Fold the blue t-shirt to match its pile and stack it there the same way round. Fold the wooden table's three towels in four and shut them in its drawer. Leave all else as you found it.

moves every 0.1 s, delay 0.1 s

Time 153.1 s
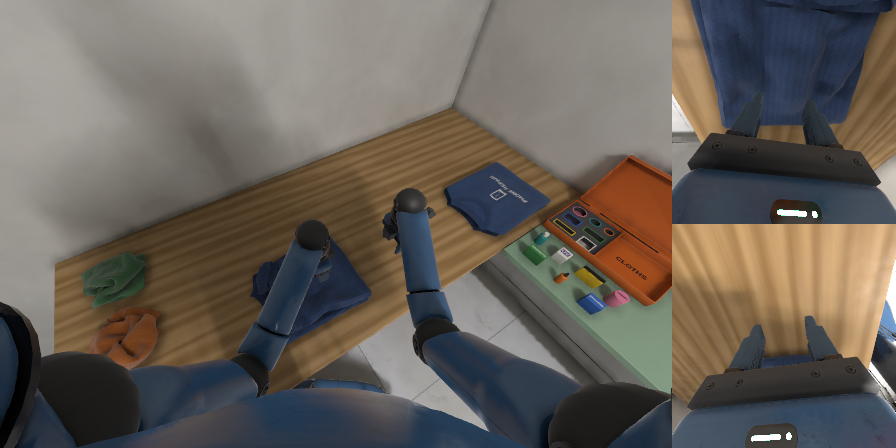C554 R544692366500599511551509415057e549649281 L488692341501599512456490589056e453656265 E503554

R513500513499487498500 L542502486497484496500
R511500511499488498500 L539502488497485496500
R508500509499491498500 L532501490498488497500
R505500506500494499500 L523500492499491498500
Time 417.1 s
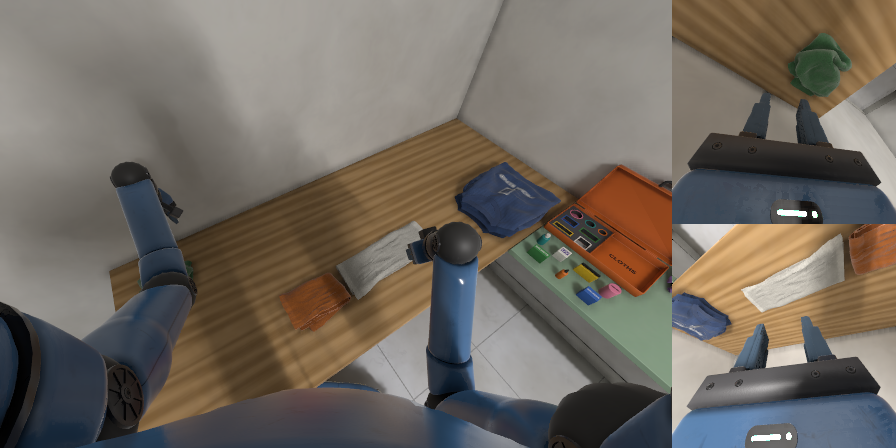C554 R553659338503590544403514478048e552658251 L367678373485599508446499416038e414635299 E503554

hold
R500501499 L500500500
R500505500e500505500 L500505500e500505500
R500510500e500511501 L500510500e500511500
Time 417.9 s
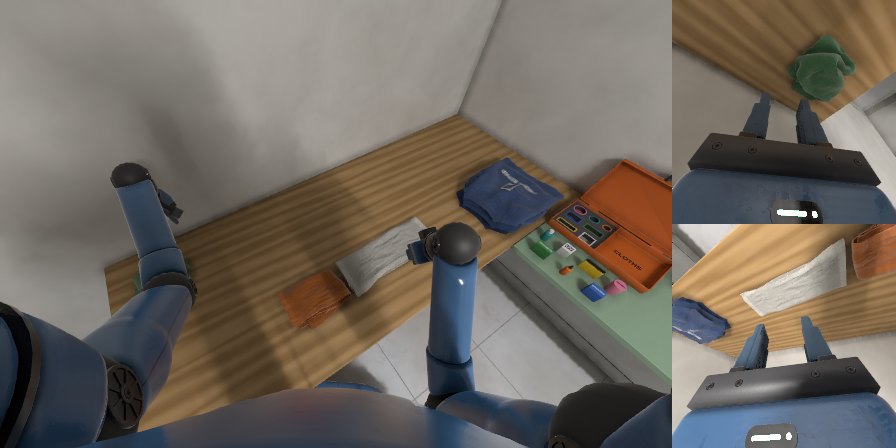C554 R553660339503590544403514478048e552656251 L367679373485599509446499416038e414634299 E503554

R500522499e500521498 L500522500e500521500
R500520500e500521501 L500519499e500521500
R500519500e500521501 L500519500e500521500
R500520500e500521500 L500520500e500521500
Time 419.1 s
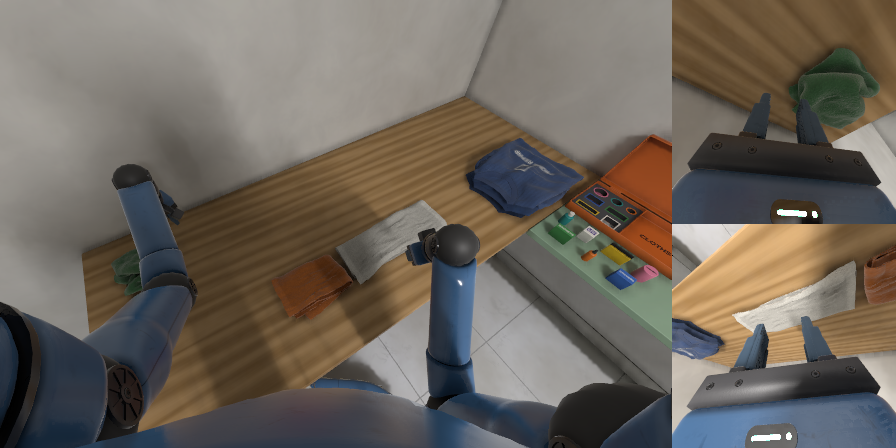C554 R553661338503590544403514478048e552657250 L367680373485599509446499416038e414634299 E503554

R501520500e500520500 L500519500e500520500
R500517499e500520502 L500517499e500520500
R500512499e500519505 L500512500e500518501
R500507500e500511504 L500507500e500511501
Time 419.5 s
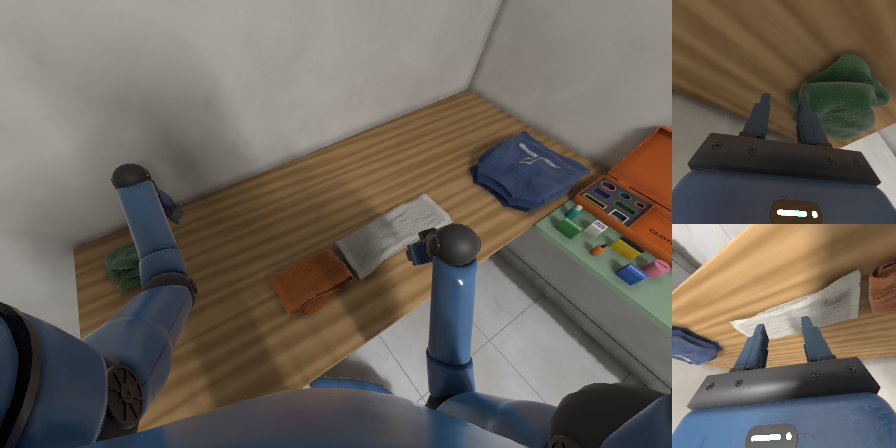C554 R553660338503590544403514478048e552657250 L366679373485599509446499416038e414634299 E503554

hold
hold
hold
hold
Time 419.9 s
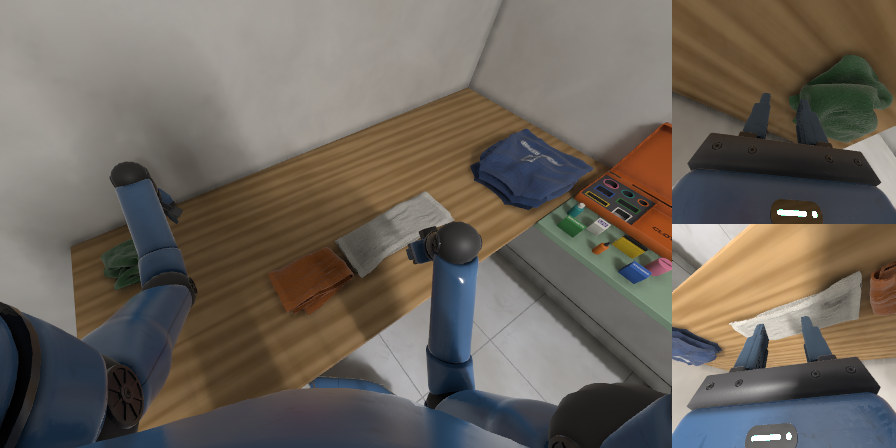C554 R553659338503590544403514478048e552658251 L366678373485599509446499416038e414635300 E503554

hold
L499500500499504500500
L497500501498508500497
L496500502497512500500
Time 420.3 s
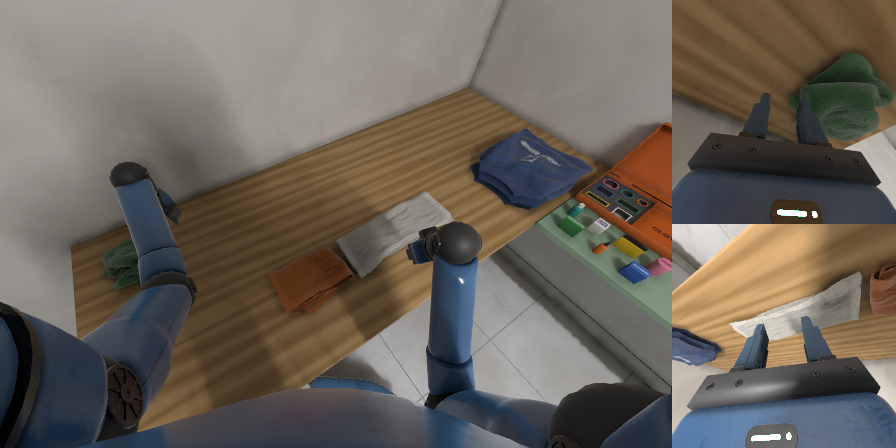C554 R553659338503590544403514478048e552658251 L366678373485599508442498418038e414635300 E503554

L495501502496515499500
L494502501496517499500
L494502501497517499500
L494502502497517499500
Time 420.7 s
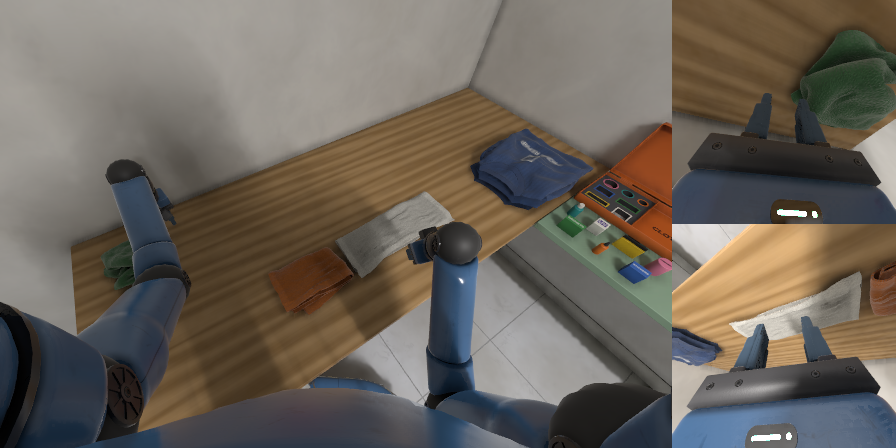C554 R553659338503590544403514478048e552658251 L364679374488599506425495434035e412632302 E503554

L494502502497516499500
L494504501497514499500
L494504501497513499500
L495505501498512499500
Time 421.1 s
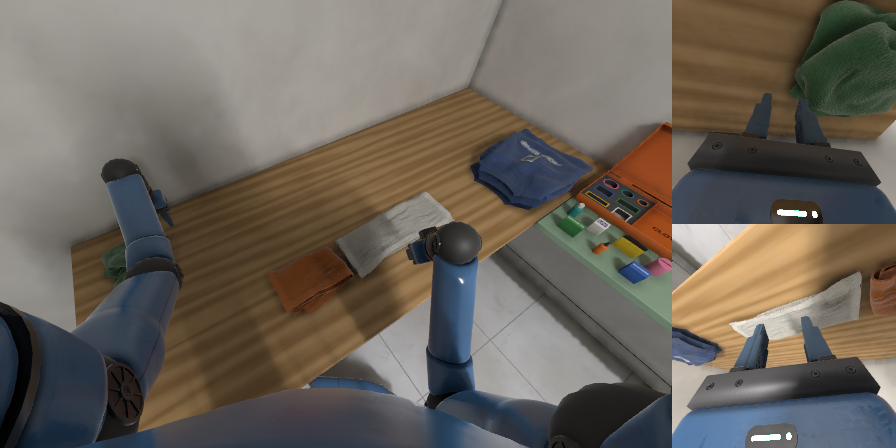C554 R553659338503590544403514478048e552658251 L361681375491600503410493456035e408627305 E503554

L495505501498511499500
L495505500498509500500
L495505500499508500500
L495506500499506499500
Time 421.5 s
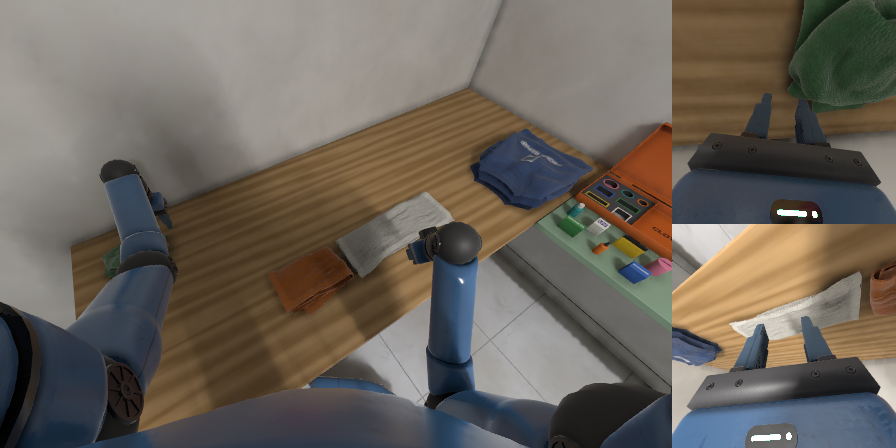C554 R553659338503590544403514478048e552658251 L359683375492600502405493469035e407625306 E503554

L495506500499504499500
L496506500500503500500
L496507500
L496509499500501500500
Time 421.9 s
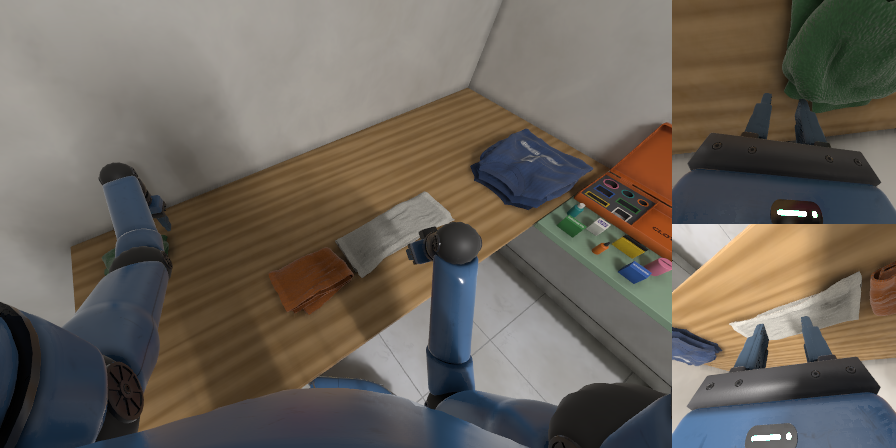C554 R553659338503590544403514478048e552658251 L357686375493600501403494475035e405623307 E503554

L495511499
L495514499
L496515499
L498513499
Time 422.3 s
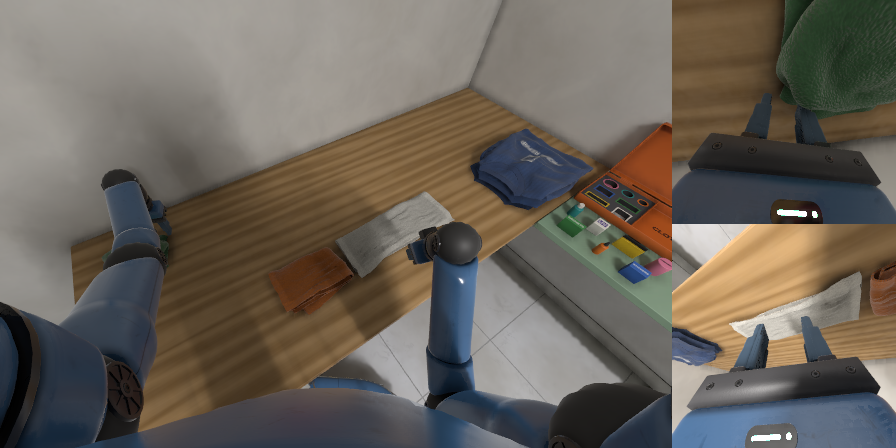C554 R553659338503590544403514478048e552658251 L355691375493600501403494475035e403621308 E503554

L499512499
L500510500
L500506500
L500504500
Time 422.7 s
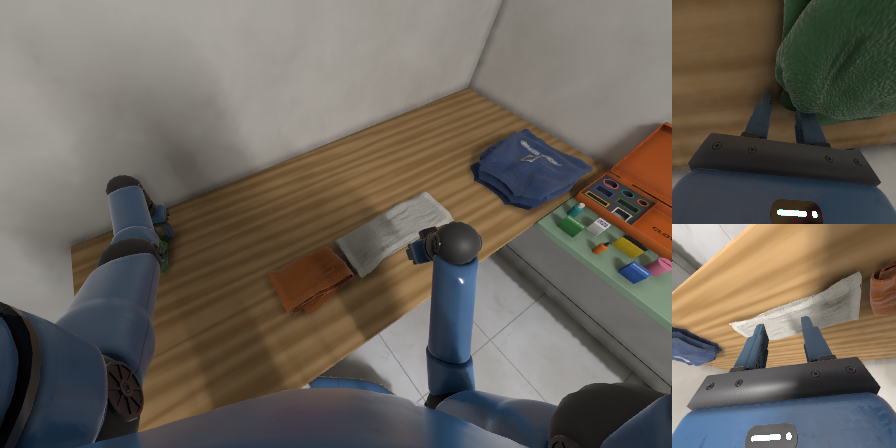C554 R553659338503590544403514478048e551658251 L354696375493600501403494475035e402619310 E503554

hold
hold
L499504499500500500493
L498504499500500500488
L498503499
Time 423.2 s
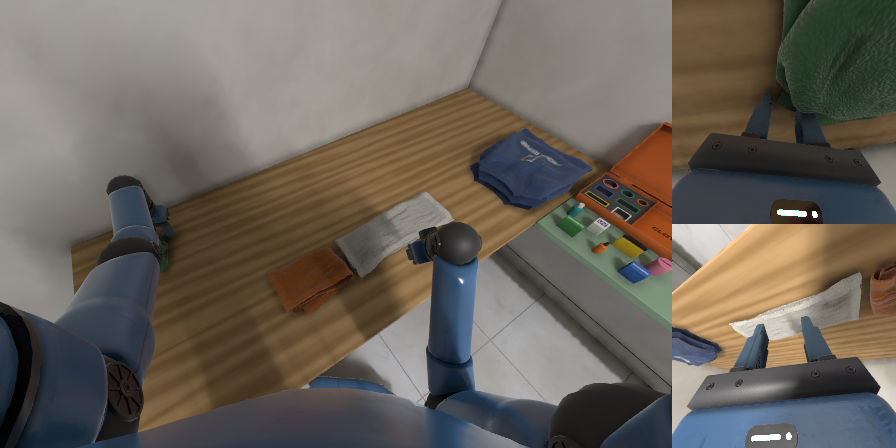C554 R553659339503590544403514478048e551658251 L354696375493600501403493475035e402618310 E503554

L497503499500500499482
L497504499
L498504499501500499494
L498504498
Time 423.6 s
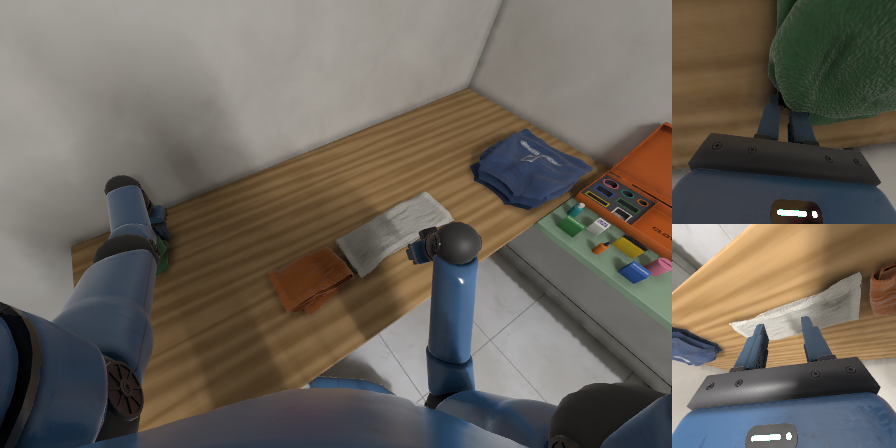C554 R553659339503590544403514478048e551658251 L353696375493600501403493475017e401616311 E503554

L498504498500500499496
L497504498
L497505499
L497504499500500500500
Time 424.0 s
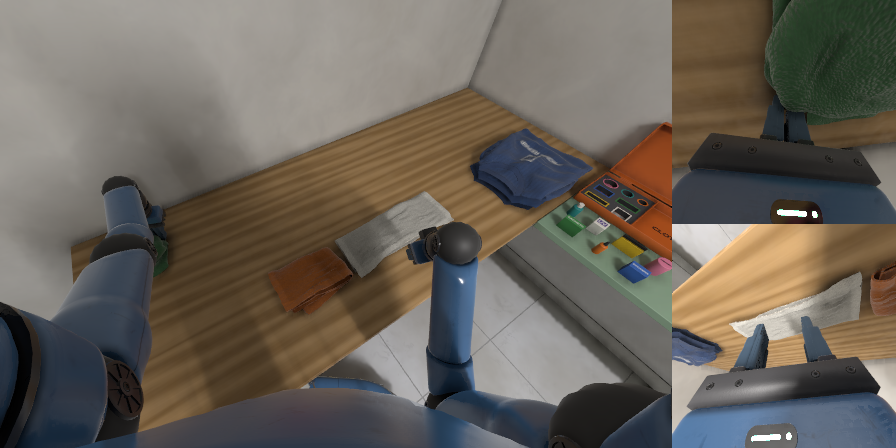C554 R553659339503590544403514478048e551658251 L351695374493600501403494475009e399616311 E503554

L497504498
hold
hold
hold
